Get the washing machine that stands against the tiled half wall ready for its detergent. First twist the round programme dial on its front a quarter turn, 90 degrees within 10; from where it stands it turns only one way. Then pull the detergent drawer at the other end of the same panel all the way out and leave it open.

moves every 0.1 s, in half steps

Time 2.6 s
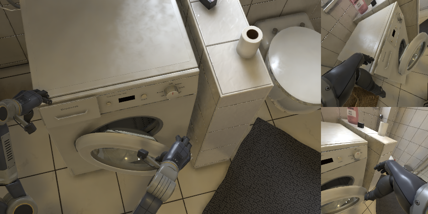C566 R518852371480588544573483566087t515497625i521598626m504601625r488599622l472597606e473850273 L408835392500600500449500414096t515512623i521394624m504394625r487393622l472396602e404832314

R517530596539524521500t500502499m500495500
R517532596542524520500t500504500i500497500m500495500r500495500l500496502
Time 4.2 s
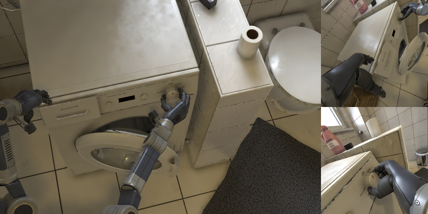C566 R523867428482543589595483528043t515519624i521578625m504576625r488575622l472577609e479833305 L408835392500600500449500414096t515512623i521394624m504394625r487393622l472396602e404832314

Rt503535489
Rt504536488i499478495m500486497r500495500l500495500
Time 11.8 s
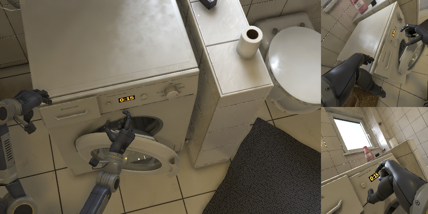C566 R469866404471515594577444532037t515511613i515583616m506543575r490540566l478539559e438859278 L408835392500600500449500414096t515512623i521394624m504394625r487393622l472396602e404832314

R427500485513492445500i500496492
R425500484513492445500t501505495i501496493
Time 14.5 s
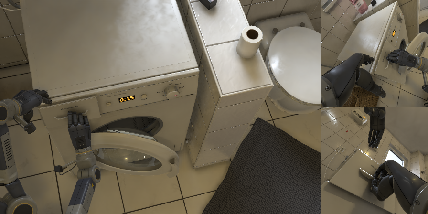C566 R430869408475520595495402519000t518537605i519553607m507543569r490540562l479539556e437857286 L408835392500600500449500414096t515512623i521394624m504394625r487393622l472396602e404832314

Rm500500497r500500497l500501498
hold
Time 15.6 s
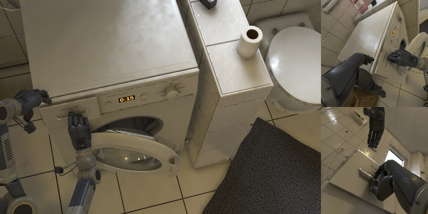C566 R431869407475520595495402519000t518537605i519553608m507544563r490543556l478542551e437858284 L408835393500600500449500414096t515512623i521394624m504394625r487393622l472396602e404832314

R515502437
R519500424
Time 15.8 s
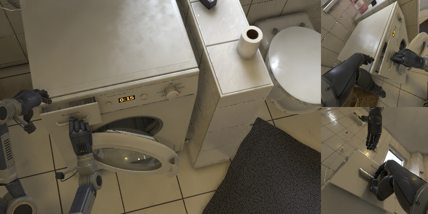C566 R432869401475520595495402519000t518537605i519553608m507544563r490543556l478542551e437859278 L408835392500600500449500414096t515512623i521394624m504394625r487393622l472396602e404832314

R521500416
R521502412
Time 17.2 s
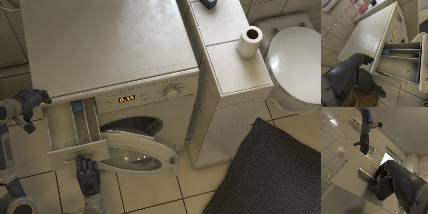C566 R441869366475520595495402519000t518538606i519553609m507544563r490543556l478542551e431858249 L408835393500600500449500414096t515512623i521394624m504394625r487393622l472396602e404832314

R499500502t500500499i500499500
Rt500498500i500501500
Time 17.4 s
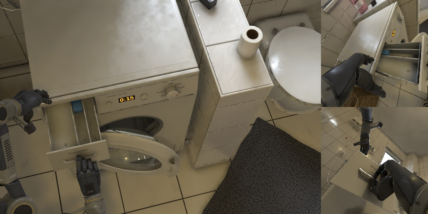C566 R441869366475520595495402519000t518536606i519554609m507544563r490543556l478542551e431858249 L408835392500600500449500414096t515512623i521394624m504394625r487393622l472396602e404832314

Rt500497500i500502500
R501500498t500497500i500503499
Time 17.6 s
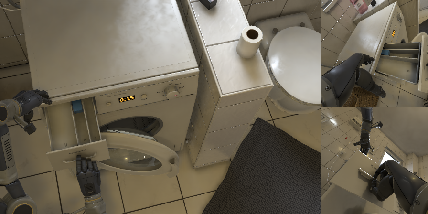C566 R441869366476520595495402519001t518535606i519556609m507544563r490543556l478542551e431858249 L408835392500600500449500414096t515512623i521394624m504394625r487393622l472396602e404832314

R501498496t500493500i499509498m500499503r500499502l500499502
R502496484t499486501i498518498m500500506r500500504l500499504e503496486
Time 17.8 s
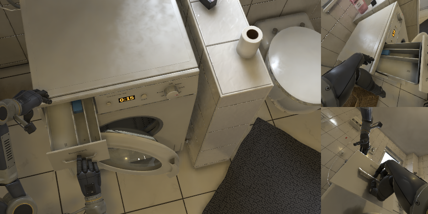C566 R441869366476520595495402519007t518530606i518562608m507544565r490543557l478541552e431858249 L408835392500600500449500414096t515512623i521394624m504394625r487393622l472396602e404832314

R505492470t499490500i498514499m500499507r500499504l500499503
R510488450t499494500i499507500m500500506r500497504l501498503
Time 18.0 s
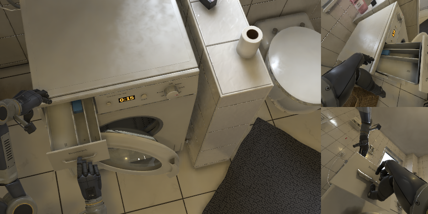C566 R442868362475520595495402519020t517522606i517572607m507543570r490542560l478540555e431857246 L408835392500600500449500414096t515512623i521394624m504394625r487393622l472396602e404832314

R514486437m500500505r500497504l501498503
R513486439r500499505l501499503
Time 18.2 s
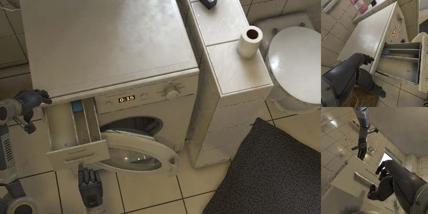C566 R444867354476520595495402519021t517522606i517572608m507544573r490540563l479539557e430855241 L408835392500600500449500414096t515512623i521394624m504394625r487393622l472396602e404832314

R510488450
R504494472r500500502l500500502
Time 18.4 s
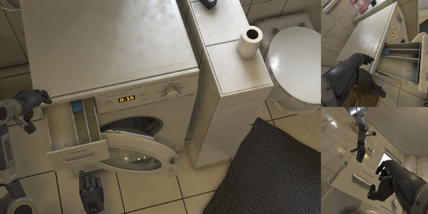C566 R445866350476520595495402519021t517522606i517572608m507544574r490540565l479539558e429853237 L408835392500600500449500414096t515512623i521394624m504394625r487393622l472396602e404832314

R501498492r500500501
hold
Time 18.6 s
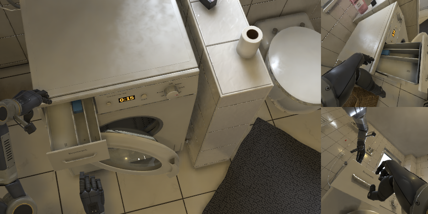C566 R445866349476520595495402519021t517522606i517572608m507544574r490540566l479538559e429853236 L408835392500600500449500414096t515512623i521394624m504394625r487393622l472396602e404832314

hold
hold
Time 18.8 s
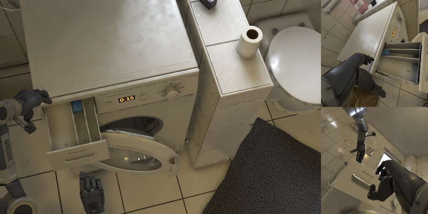C566 R445866350475520595495402519021t517522606i517572608m507544574r490540566l479538559e429853236 L408835392500600500449500414096t515512623i521394624m504394625r487393622l472396602e404832314

hold
hold
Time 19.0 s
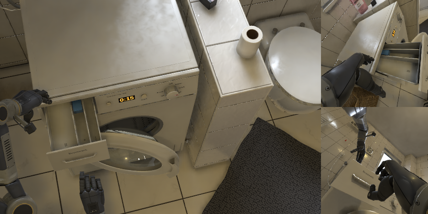C566 R445866350475520595495402519021t517522606i517572608m507544574r490540566l479538559e429853236 L408835392500600500449500414096t515512623i521394624m504394625r487393622l472396602e404832314

hold
hold
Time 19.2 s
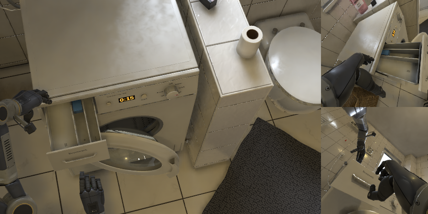C566 R445866350475520595495402519021t517522606i517572608m507544574r490540566l479538559e429853236 L408835392500600500449500414096t515512623i521394624m504394625r487393622l472396602e404832314

hold
hold
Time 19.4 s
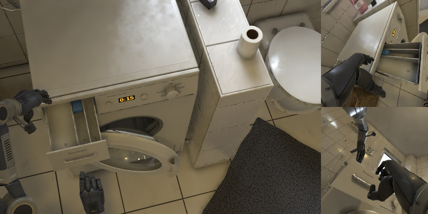C566 R445866350475520595495402519021t517522606i517572608m507544574r490540566l479538559e429853236 L408835392500600500449500414096t515512623i521394624m504394625r487393622l472396602e404832314

done
